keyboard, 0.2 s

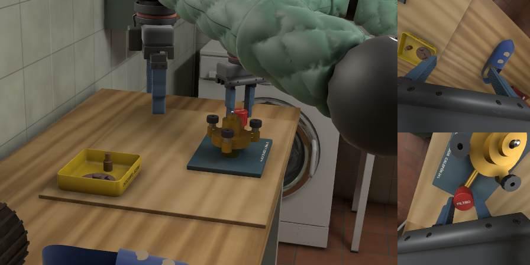R 111 464 1470, 0 100 0, -85 0 -53, 39. L -60 306 1046, 0 100 0, 14 0 -99, 110. Camera 553, 1 33 94, 100 -4 0

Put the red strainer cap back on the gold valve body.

R> e23 x39
